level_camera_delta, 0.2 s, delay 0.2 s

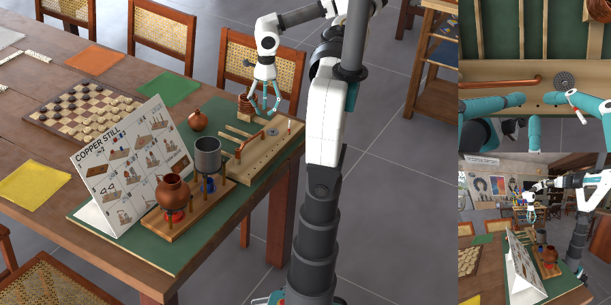R 132 1318 1881, 1 100 -1, 90 0 44, 25, tips 0 -19 200, 16 9 200, -16 9 200. Base. Camera 1496, 0 63 78, 100 0 0

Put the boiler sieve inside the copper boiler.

R538581548501500500501t500500500i500500500m500500500 B500500500
